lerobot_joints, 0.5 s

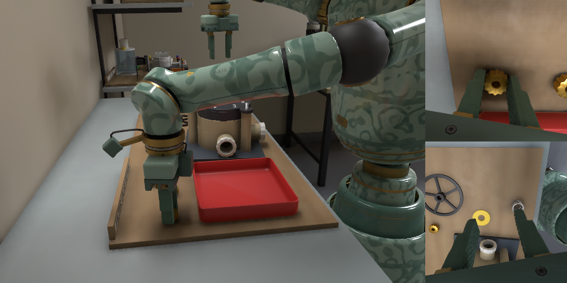R joints 125 56 -104 113 -112 110 97, 461 -262 220, -1 -1 -100, -97 -24 1, 44. L joints 93 33 -97 51 119 -91 33, 639 330 30, -1 -1 -100, -20 -98 1, 27. Torso joints 252. Base. Camera 622 858 372, -11 -92 -37, -99 12 -2
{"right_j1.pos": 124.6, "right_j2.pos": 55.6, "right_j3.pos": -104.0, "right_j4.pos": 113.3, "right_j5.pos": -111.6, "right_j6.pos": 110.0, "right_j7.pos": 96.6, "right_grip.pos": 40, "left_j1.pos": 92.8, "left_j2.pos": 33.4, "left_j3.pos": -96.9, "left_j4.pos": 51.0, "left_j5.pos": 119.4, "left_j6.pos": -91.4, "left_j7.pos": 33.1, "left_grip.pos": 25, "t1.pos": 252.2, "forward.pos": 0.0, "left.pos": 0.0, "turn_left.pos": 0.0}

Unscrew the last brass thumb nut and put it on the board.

{"right_j1.pos": 124.6, "right_j2.pos": 55.6, "right_j3.pos": -104.0, "right_j4.pos": 113.3, "right_j5.pos": -111.6, "right_j6.pos": 110.0, "right_j7.pos": 96.6, "right_grip.pos": 40, "left_j1.pos": 92.9, "left_j2.pos": 33.5, "left_j3.pos": -97.8, "left_j4.pos": 51.4, "left_j5.pos": 119.3, "left_j6.pos": -90.2, "left_j7.pos": 33.1, "left_grip.pos": 40, "t1.pos": 252.2, "forward.pos": 0.0, "left.pos": 0.0, "turn_left.pos": 0.0}
